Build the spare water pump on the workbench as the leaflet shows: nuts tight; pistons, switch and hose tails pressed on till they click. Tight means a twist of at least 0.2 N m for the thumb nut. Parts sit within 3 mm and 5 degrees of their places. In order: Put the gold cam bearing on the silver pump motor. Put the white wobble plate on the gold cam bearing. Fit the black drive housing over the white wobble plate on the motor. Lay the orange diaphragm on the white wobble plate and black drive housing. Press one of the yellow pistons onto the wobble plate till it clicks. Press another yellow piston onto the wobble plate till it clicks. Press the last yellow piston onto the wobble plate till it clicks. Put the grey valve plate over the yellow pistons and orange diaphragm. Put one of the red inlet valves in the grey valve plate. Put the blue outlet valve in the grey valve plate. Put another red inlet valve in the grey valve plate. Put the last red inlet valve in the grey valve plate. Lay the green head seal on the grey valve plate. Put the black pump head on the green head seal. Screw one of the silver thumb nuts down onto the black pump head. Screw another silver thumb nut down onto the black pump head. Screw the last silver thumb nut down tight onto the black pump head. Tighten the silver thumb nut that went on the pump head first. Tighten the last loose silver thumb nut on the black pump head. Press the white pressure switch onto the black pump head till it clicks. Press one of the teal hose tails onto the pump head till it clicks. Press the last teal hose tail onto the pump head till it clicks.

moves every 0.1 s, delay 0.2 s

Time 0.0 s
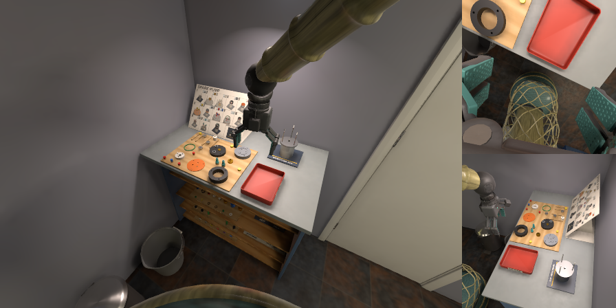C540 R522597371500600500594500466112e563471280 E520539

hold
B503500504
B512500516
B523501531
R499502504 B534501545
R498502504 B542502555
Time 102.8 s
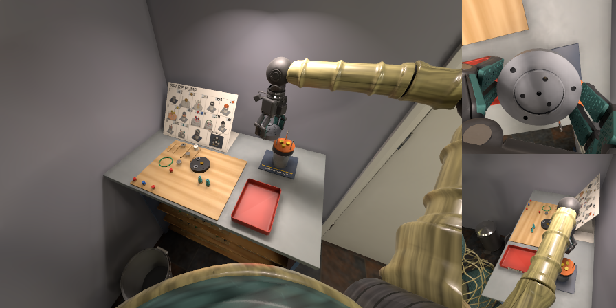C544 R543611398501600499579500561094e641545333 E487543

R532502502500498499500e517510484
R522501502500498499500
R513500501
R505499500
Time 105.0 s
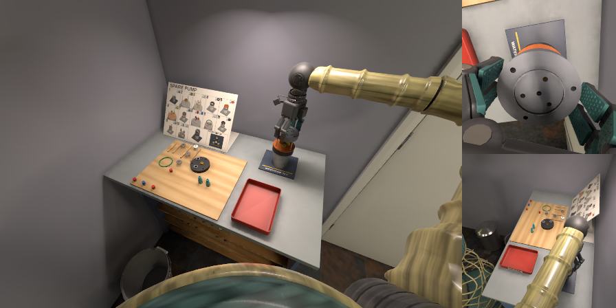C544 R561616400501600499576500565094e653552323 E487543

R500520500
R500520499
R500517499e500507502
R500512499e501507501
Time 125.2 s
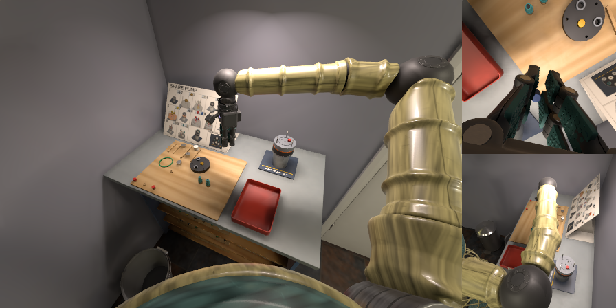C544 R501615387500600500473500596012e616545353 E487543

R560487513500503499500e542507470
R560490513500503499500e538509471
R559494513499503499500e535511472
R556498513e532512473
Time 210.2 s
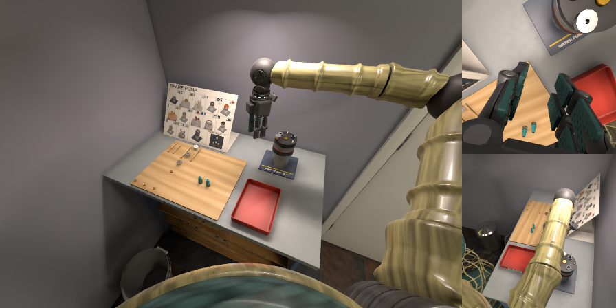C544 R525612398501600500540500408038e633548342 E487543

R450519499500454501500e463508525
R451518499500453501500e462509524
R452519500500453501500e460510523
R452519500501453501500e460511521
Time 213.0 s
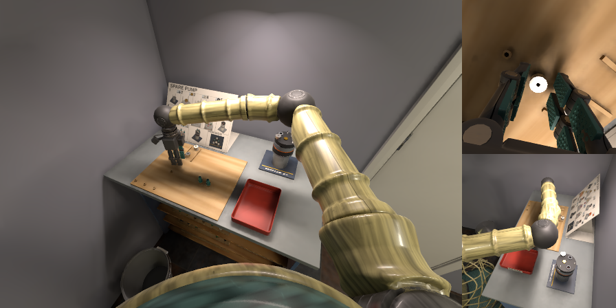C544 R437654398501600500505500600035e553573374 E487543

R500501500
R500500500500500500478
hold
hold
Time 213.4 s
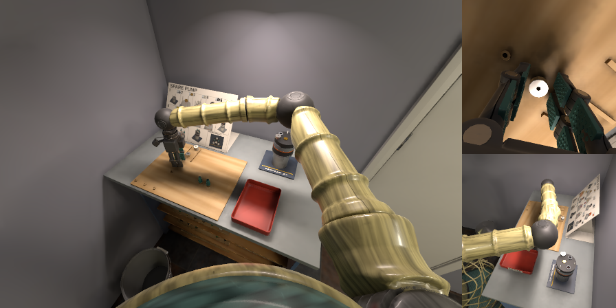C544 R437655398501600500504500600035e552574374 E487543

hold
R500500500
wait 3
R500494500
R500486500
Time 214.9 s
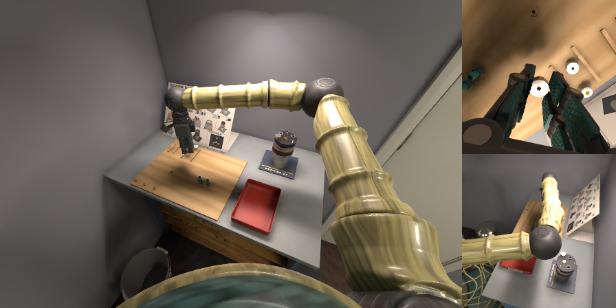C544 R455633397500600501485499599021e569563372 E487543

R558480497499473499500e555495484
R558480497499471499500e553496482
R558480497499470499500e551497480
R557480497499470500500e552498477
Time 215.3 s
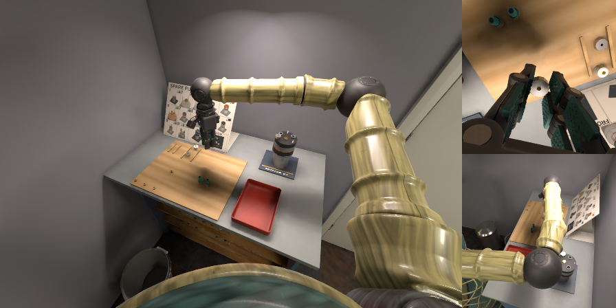C544 R480624396500600501449499586021e593560366 E487543

R558480497499469500500e550499475
R557480497499469499500e547500474
R557480497500470499500e546502472
R557480498500470499500e545502470
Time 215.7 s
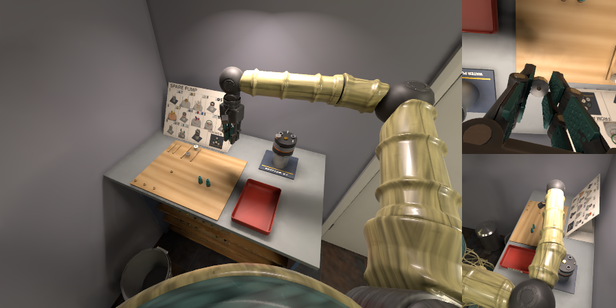C544 R504616395499600500416499555021e616559356 E487543

R559482497499471499500e542503469
R559485497499472499500e542506467
R559491497499474500500e541509465
R559497497499475500500e538508464
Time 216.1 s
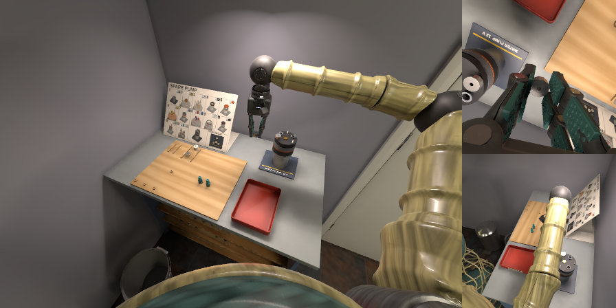C544 R529607394500600500401500514021e635560343 E487543

R556500497500478499500e535511465
R550501498500483499500
R541503498500488499500
R530505498500492499500
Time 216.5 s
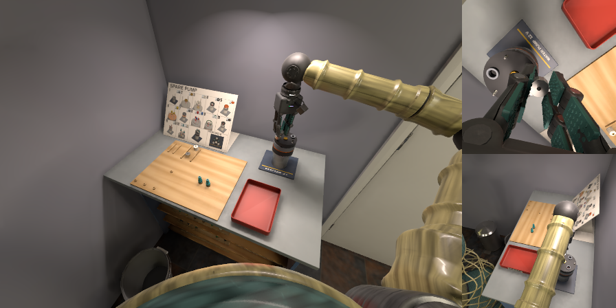C544 R554606393500600500402500479021e651565328 E487543

R518506499500495499500
R508506499500497500500
R503504500
hold
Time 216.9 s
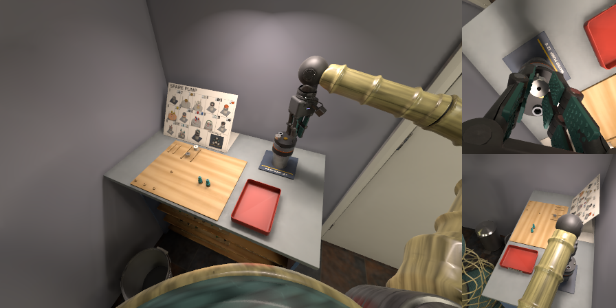C544 R565609392500600500405500469021e659567319 E487543

hold
hold
R498501499500495500500
R498503499500489500500
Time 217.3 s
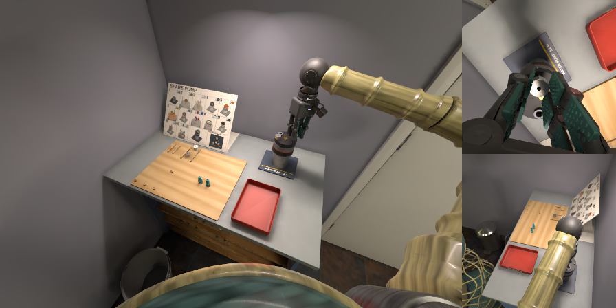C544 R566609392500600500405500468021e660568318 E487543

R499504499500485500500
R499504500500484500500
R499506500500490500500
R499508499500496500500
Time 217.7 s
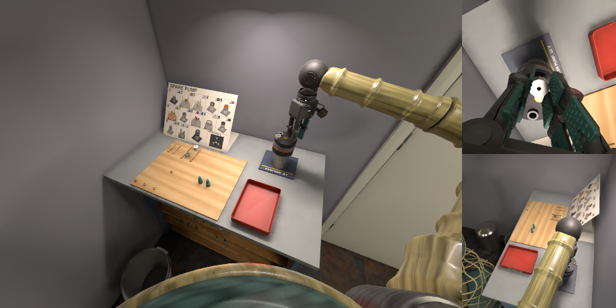C544 R566611392500600500412500453021e660568318 E487543

R500509499e500505500
R500508500e499505501
Re499502501
hold
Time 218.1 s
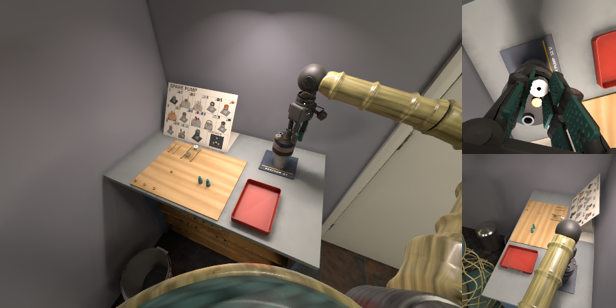C544 R566614392500600500415500447021e660569318 E487543

hold
hold
R499501500500514500500
R499501500500529500500
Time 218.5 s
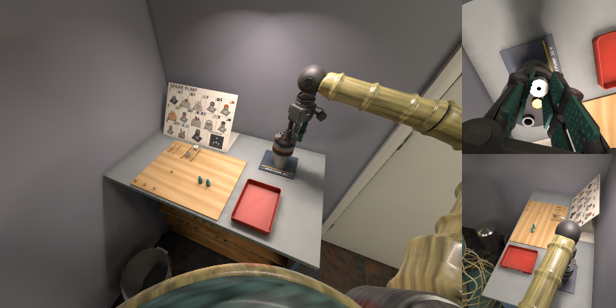C544 R566615392500600500415500447021e660569318 E487543

R499501500500540499500e500502501
R499501500500547499500
R499501500500551500500
R499501500500551500500
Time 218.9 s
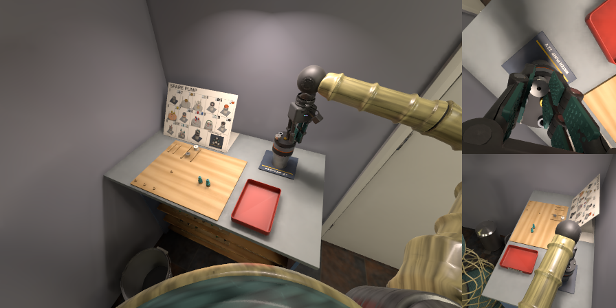C544 R566615392501600500401501489021e660570318 E487543

R499501500500552500500e500501500
R499501500500551499500
R499501500500552499500
R499501500500552500500
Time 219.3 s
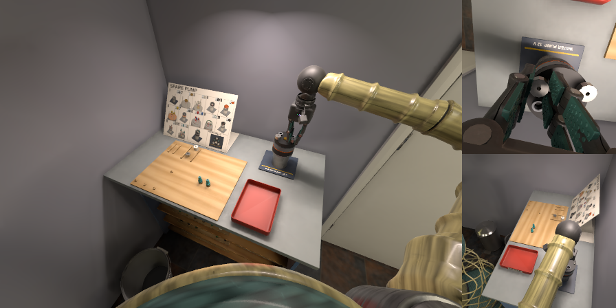C544 R566615392500600500421500561021e660569318 E487543

R499501500500551500500e500501500
R499501500500551499500
R499501500500551499500
R499501500500551500500e500501500
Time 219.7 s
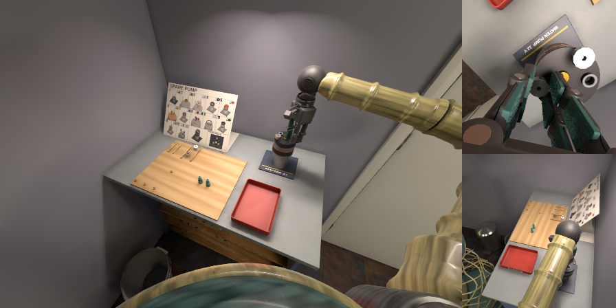C544 R566615392500600500485500599021e660568318 E487543

R499501500500552500500
R499501500500551499500
R499501500500551499500
R499501500500552500500e500501500
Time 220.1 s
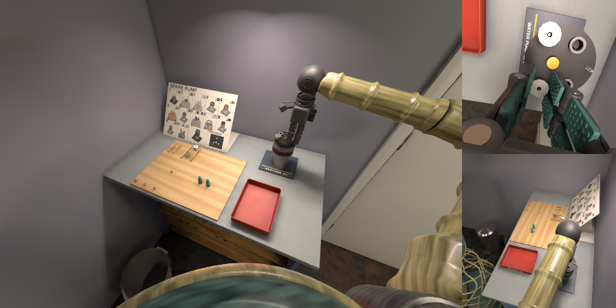C544 R566615392500600500557500582021e660568318 E487543

R499501499500551500500
R499500499500551499500
R499500500500552499500e500499500
R499500500500551499500
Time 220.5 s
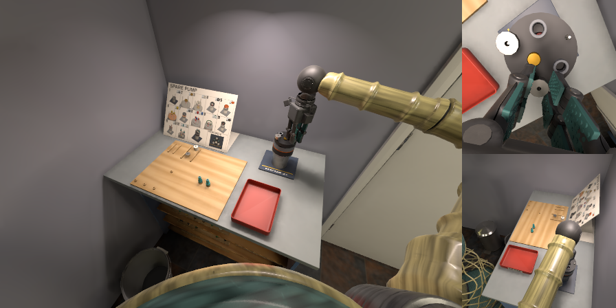C544 R566615392500600500598500520021e660567318 E487543

R499500500500551499500
R499500500500551499500e500499500
R499500499501552499500
R499500499500551499500
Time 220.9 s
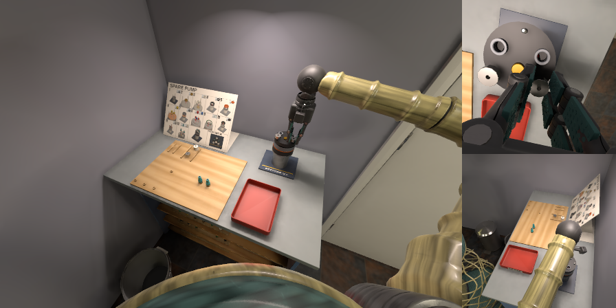C544 R566615392500600499584500446021e660566318 E487543

R499500500500550500500e500499500
R499500500500551500500
R499500500500545500500
R499500500500535500510e499500501
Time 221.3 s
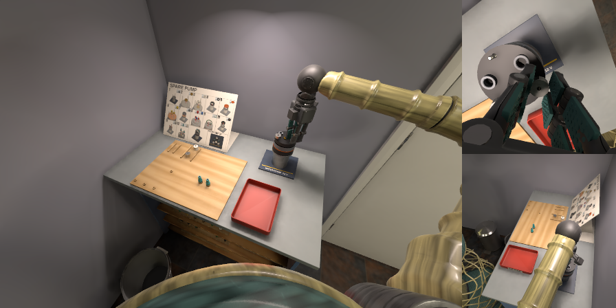C544 R566614392500600500524500403021e660565318 E487543

R499500500500521499500
R499500500500509500500
hold
R500499499500500500500
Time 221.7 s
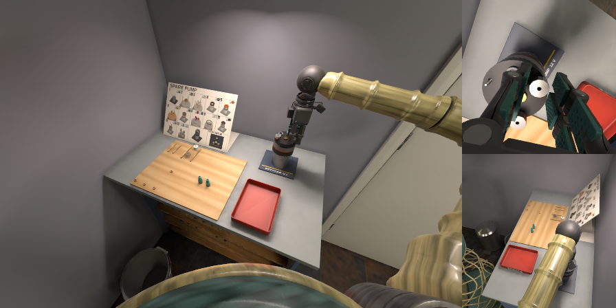C544 R566615392501600500480500402031e660565318 E487543

hold
hold
R499500500500497500500
R499500499500486500500
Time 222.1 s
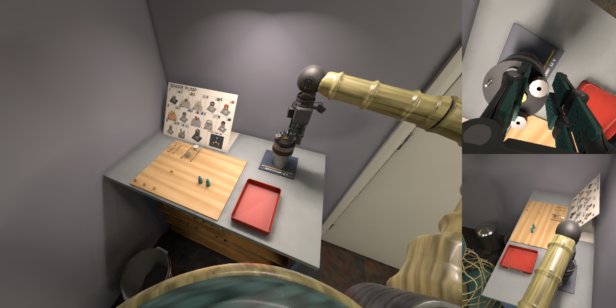C544 R566615392500600500479500402031e660565318 E487543

R499499499500473500500
R499499500500461500500e500504501
R500500500500453500500
R500501500500450500500
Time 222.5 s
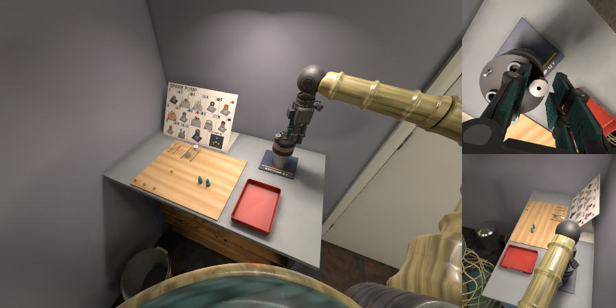C544 R566615392500600500507500400031e660565318 E487543

R499499499500450500500
R499499499500449500500e499502501
R499499500500449500500
R500500500499449500500
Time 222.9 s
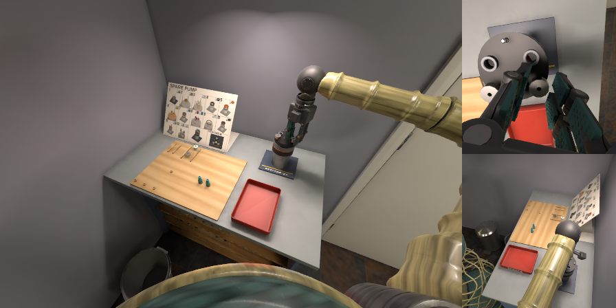C544 R566615392501600500573499432031e660566318 E487543

R500500500499450500500e500503501
R499500499500449500500
R499500499500449501500
R499499500500449501500e500501500
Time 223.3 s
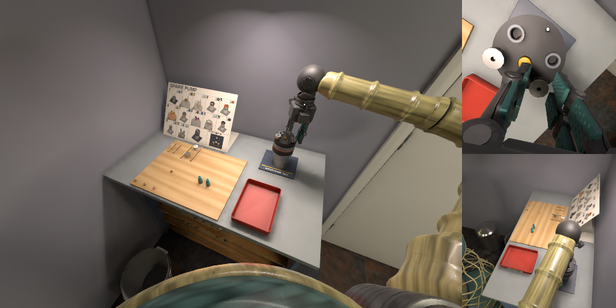C544 R566615392501600499600499501031e660566318 E487543

R500499500500450500500
R500500500500449500500
R499499499500449500500e500504501
R499499499500450500500
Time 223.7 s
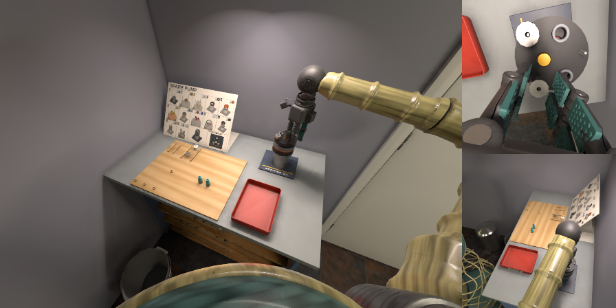C544 R566615392500600500571500570031e660567318 E487543

R499500500500450500500
R499500500500449500500
R499499499500449500500e500502500
R499499499500449500500
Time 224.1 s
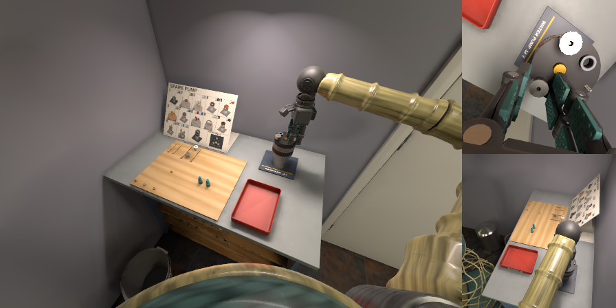C544 R566615392501600500503500600031e660568318 E487543

R500500500500449500500
R500499500500449501500e500502500
R499500499499450500500
R499500499500450500500
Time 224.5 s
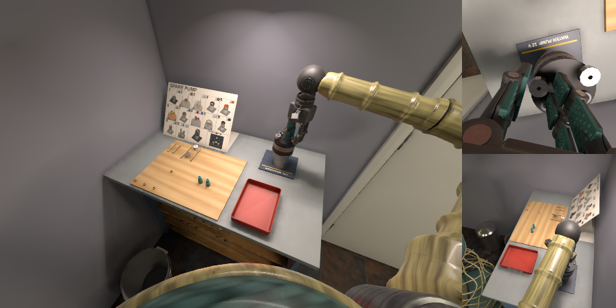C544 R566615392501600500433500574031e660568318 E487543

R499500500500449500500e500502500
R500499500500449500500
R499499500499450501500
R499499500500456501500e500501500
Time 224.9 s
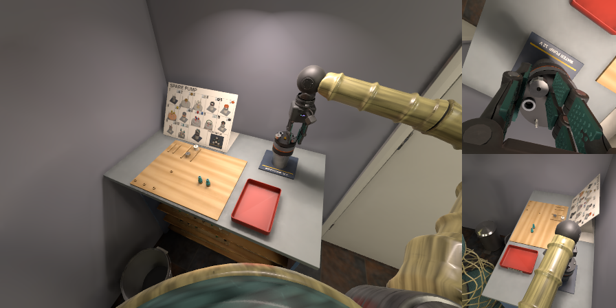C544 R566615392501600500400501507031e660568318 E487543

R499500499500465500481
R500500499500479500500
R499500500500491500500
hold
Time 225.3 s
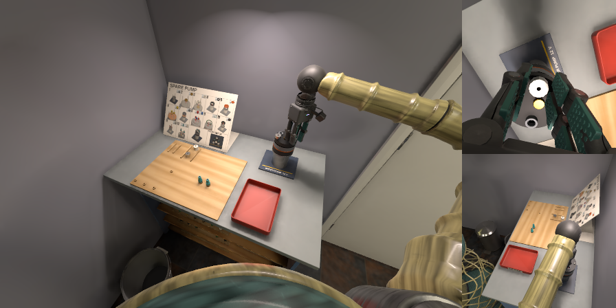C544 R566615392501600500413500450024e660569318 E487543

hold
hold
R499499500500514500500
R499499500500529500500e501503500
R499499500500540500500
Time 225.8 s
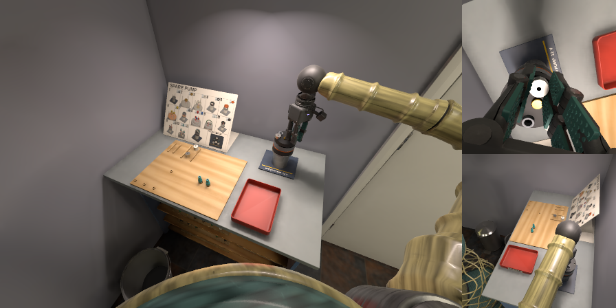C544 R566615392500600500415500447021e660569318 E487543

R499499500500547499500
R499499500500550499500
R499499500500550499500e500500500
R499499500500551499500
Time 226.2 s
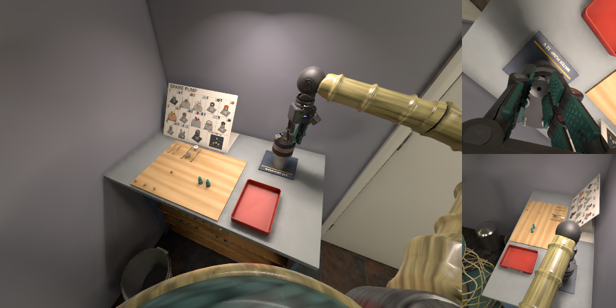C544 R566616392500600500400500500021e660570318 E487543

R499499500500551499500
R499499500500551499500e500498500
R499499500500550499500
R499499500500551499500e499499501
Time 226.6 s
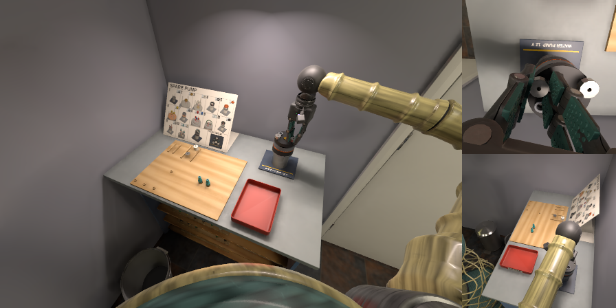C544 R566615392500600500427500569021e660568318 E487543

R499499500500551499500
R499499500500551499500e499499501
R499499500500551499500
R499499500500551499500
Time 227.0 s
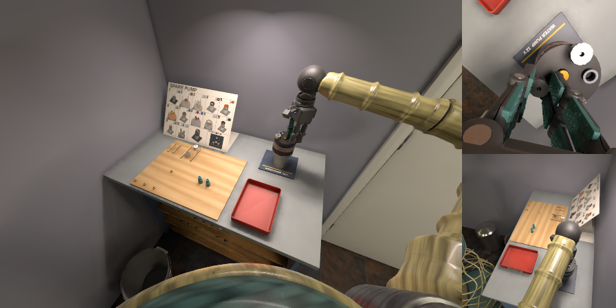C544 R566615392500600500495500600021e660567318 E487543

R499499500500551499500e500501501
R499499500500551499500
R499499500500550499500
R499499500501551499500
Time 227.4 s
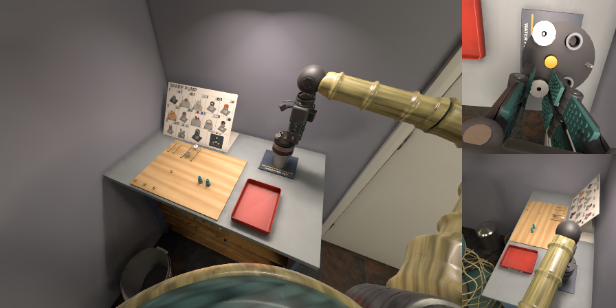C544 R566615392500600500566500576021e660567318 E487543

R499499500501551499500e500501500
R499499500500551499500
R499499500500551500500
R499499500500551499500
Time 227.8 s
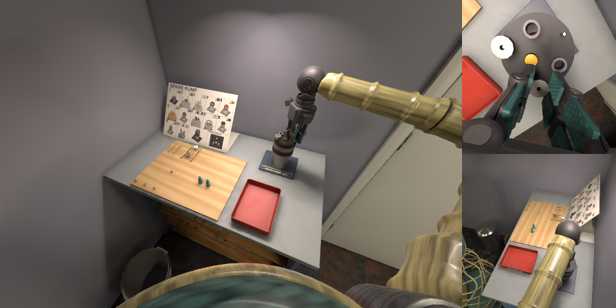C544 R566615392500600500600500509021e660567318 E487543

R499499500500550499500e500499500
R499499500501551499500
R499499500501551499500e500502501
R499499500500551500500
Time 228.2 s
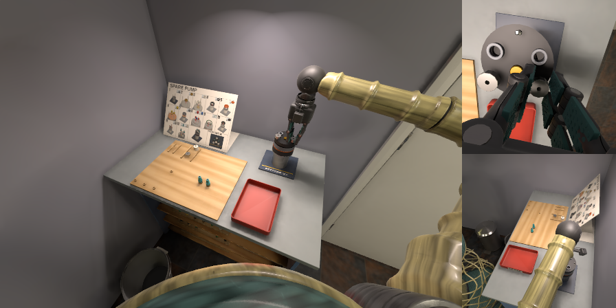C544 R566615392500600499579499438021e660566318 E487543

R499499500500551500500
R499499500500544500500
R499499500500535500510
R499499500500522499500
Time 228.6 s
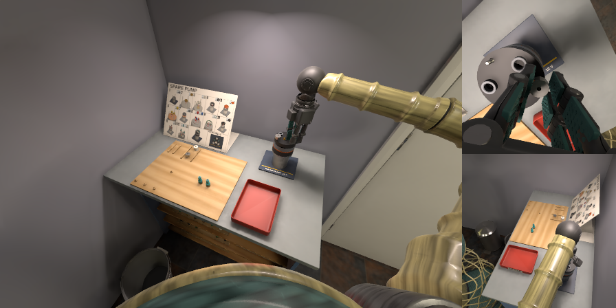C544 R566616392500600500514500401021e660566318 E487543

hold
hold
R500500499500500500500
hold
